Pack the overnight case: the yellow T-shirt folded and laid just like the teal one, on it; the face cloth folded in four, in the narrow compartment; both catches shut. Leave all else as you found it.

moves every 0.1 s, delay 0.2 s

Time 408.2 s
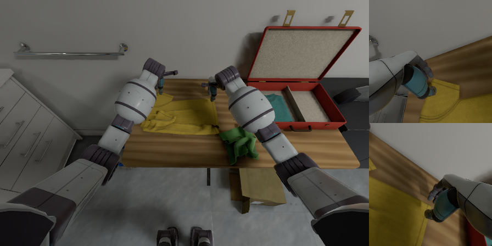C556 R539665412500600499497501600031t521532653i530584655m506583655e593628286 L461664424500600499532499405031t521467653i530416655m506416655e423629294 E500556

hold
L500500500
hold
R501501500 L500500500
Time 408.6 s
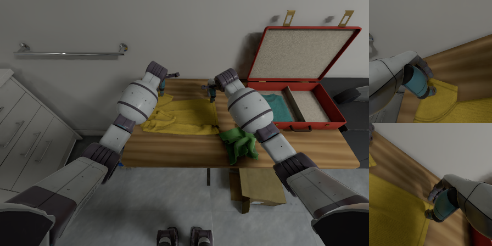C556 R538668413500600499495501600031t521532653i530584655m506583655e593628286 L461668425500600499534499406031t521467653i530416655m506416655e423629295 E500556

R501502500 L499502501
R501504500 L498504502
R500505500 L498505502
R500506500 L498506501
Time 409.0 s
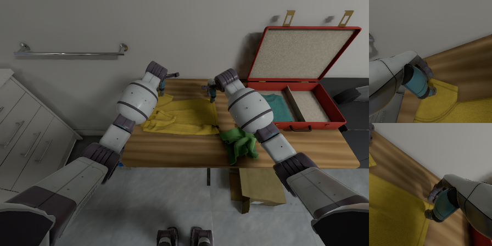C555 R539669413500600499495501600031t521532653i530584655m506583655e593628286 L461668426500600499534499406031t521467653i530416655m506416655e423629296 E500556

R500506500 L499507501
R501506500 L499507501
R500506500 L500506500
R500505500 L500505500
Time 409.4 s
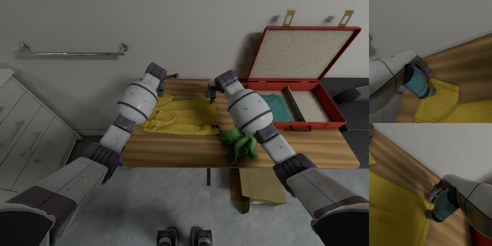C556 R539671413500600499495501600031t521532653i530584655m506583655e593629286 L460671426500600499534499406031t521467653i530416655m506416655e423629296 E500556

hold
hold
Rt501501500
Lt500501500
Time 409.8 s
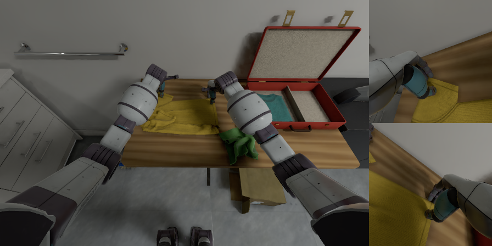C555 R539672413500600499495501600032t521532653i530584655m506583655e592629286 L460672427500600500534499406031t521467653i530416655m506416654e424629296 E500556

Rt501502500i500498500m500498500 Lt500499500i500501500m500502500
R500503500t500505500i500494500m500494500 Lt500495500i500505500m500505500
R500502500500500500500 L500501500
Rt500505500i500494500m500494500 Li500505500m500505500
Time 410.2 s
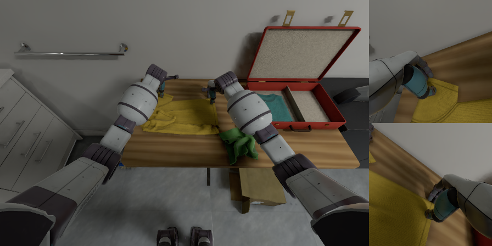C555 R539672413500600499495501600031t521532653i530584655m506583655e592629286 L460672427500600499534499406030t521467653i530416655m506417654e424629296 E500556

Rt500505500i500494500m500494500 Lt500495500i500505500m500505500
Ri500494500m500494500 Lt500495500i500505500m500505500
Rt500505500i500493500m500494500 Li500505500m500505500
Rt500505500i500493500m500494500 Lt500495500i500505500m500505500
